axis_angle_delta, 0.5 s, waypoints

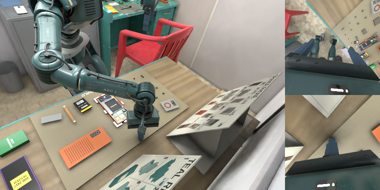R 522 -486 22, 8 -14 -99, -92 -39 -2, 0. L 414 -47 273, 0 0 -100, 0 -100 0, 110. Base. Camera 543 -834 614, -9 69 -72, 96 25 12

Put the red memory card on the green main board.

right position: -0.2 -0.8 -0.5; rotation: -0.02 0.02 1.00 19.3
left position: 0.1 -0.1 0.0; rotation: 0.02 -1.00 -0.06 0.2
base: 0.0 0.0 0.0
